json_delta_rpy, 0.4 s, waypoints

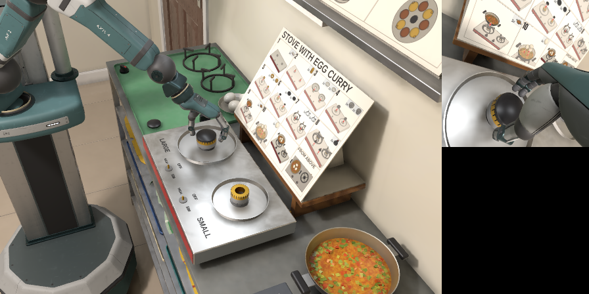R 388 518 112, 1 1 -100, 56 83 2, 70, tips 15 3 124, 21 89 125, 4 89 126. Base. Camera 1341 178 887, -72 29 -63, 37 93 0

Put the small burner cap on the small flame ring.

{"arm": {"position": {"x": 0.0, "y": 0.0, "z": 20.0}, "rotation": {"roll": 0.2, "pitch": 0.0, "yaw": 0.1}, "grip": 0.72, "thumb": {"thumb_x": 0.4, "thumb_y": 1.3, "thumb_z": 0.0}, "index": {"index_x": -0.1, "index_y": 0.5, "index_z": -0.1}, "middle": {"middle_x": 0.0, "middle_y": -0.1, "middle_z": 0.1}}, "base": {"forward": 0.3, "left": 0.0, "turn_left": 0.0}}
